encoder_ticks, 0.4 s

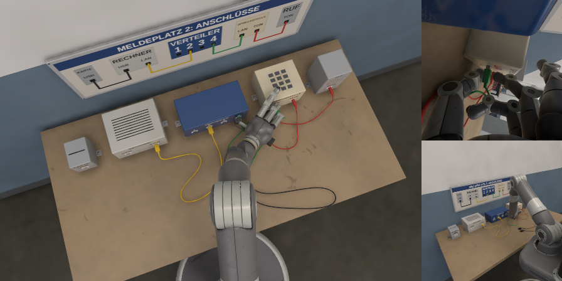R joints 25 48 -11 114 -154 63 152, 541 -520 874, 32 -90 -29, 16 -25 96, 15, tips 0 -27 181, 30 94 176, 0 12 174, -30 -25 119. Torso joints 694. Base. Camera 346 -74 2025, 20 -14 -97, -56 -83 1
2332,2595,1924,3340,293,2764,3782,15,0,-27,181,30,94,176,0,12,174,-30,-25,119,694,0,0,2048

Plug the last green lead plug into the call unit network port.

2330,2602,1923,3335,292,2773,3783,29,0,-25,181,30,97,175,0,26,176,-30,-25,120,694,0,0,2048
